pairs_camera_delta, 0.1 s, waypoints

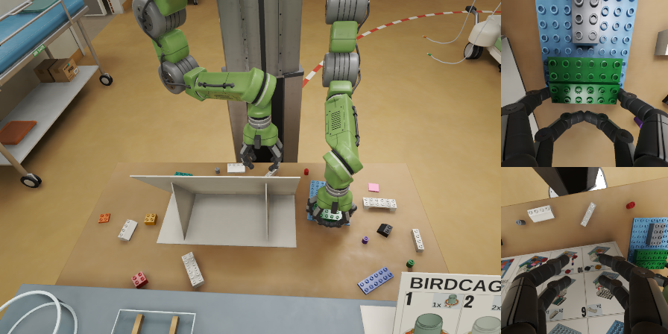R 35 -15 891, 7 68 73, 98 10 -19, 43, tips 19 -30 146, 18 29 146, -18 29 146, -18 -30 146. L 236 158 896, 7 67 74, 98 11 -19, 89, tips 19 52 146, 18 -53 145, -18 -6 139, -18 6 139. Base. Camera 802, -7 -68 -73

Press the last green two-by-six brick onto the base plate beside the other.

R: position x=+1 y=+1 z=-1 rotation rx=+0.1 ry=-0.2 rz=-0.1 grip=-1 index index_x=+0 index_y=+0 index_z=+0 middle middle_x=+0 middle_y=+0 middle_z=+0 ring ring_x=+0 ring_y=+0 ring_z=+0 | L: position x=+1 y=+4 z=+8 rotation rx=-0.1 ry=-0.1 rz=+0.1 grip=-14 thumb thumb_x=+0 thumb_y=-32 thumb_z=-4 index index_x=+0 index_y=+46 index_z=-8 middle middle_x=+0 middle_y=+7 middle_z=-4 ring ring_x=+0 ring_y=-7 ring_z=-4 | base forward=+0 left=+0 turn_left=+0.0
